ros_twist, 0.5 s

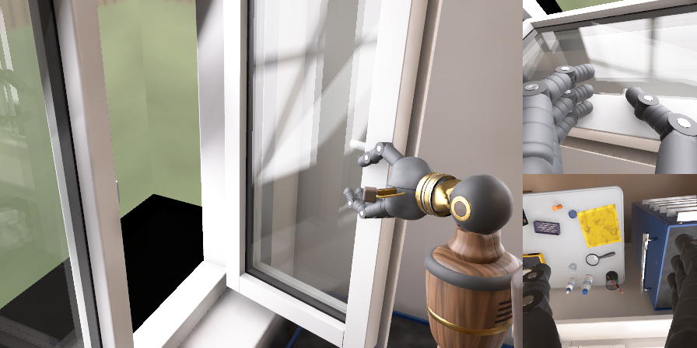R 435 -370 1300, 0 0 -100, 0 100 0, 126, tips 0 -75 145, 23 74 147, 0 74 147, -23 74 147. L 597 347 1504, 56 78 -29, 34 10 94, 34, tips 0 27 145, 23 -25 147, 0 -25 146, -23 -26 147. Camera -221 158 1931, 81 37 -46, 42 -91 2

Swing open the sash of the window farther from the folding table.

right_twist: {linear: {x: 0.000, y: 0.000, z: 0.000}, angular: {x: 0.00, y: 0.00, z: 0.00}}
right_gripper: {position: 0.126}
right_thumb: {thumb_x: 0.000, thumb_y: 0.000, thumb_z: 0.000}
right_index: {index_x: 0.000, index_y: 0.000, index_z: 0.000}
right_middle: {middle_x: 0.000, middle_y: 0.000, middle_z: 0.000}
right_ring: {ring_x: 0.000, ring_y: 0.000, ring_z: 0.000}
left_twist: {linear: {x: -0.072, y: 0.012, z: 0.003}, angular: {x: -0.03, y: 0.01, z: -0.04}}
left_gripper: {position: 0.069}
left_thumb: {thumb_x: 0.000, thumb_y: 0.036, thumb_z: 0.000}
left_index: {index_x: 0.000, index_y: -0.038, index_z: 0.001}
left_middle: {middle_x: 0.000, middle_y: -0.034, middle_z: 0.000}
left_ring: {ring_x: 0.000, ring_y: -0.037, ring_z: 0.000}
